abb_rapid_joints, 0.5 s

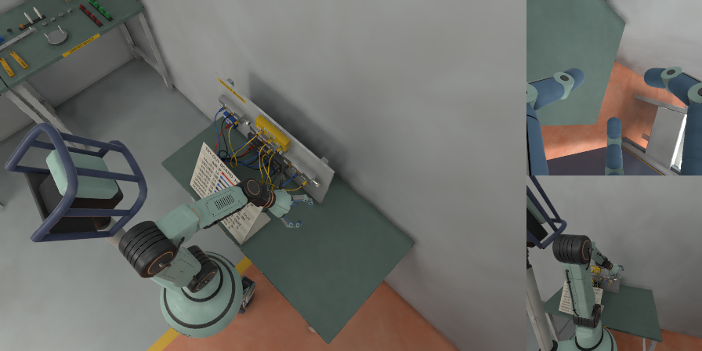R joints 17 -16 136 117 -36 -40, 330 -241 1187, 33 -67 -67, -42 -74 53, 70, tips 0 -43 146, 37 21 145, -37 21 145. Torso joints 304. Base. Camera -56 -312 2278, 37 21 -90, 46 -89 -2
MoveAbsJ [17.1,-15.7,136.1,116.6,-35.7,-40.1], vmax, fine, tool0;
g_MoveTo 69.6;
Set_thumb [0.0,-42.7,145.5];
Set_index [36.9,21.5,145.2];
Set_middle [-37.3,21.4,145.4];
Set_torso [304.4];
Set_base [0.0,0.0,0.0];

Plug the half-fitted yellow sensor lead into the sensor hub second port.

Stop;
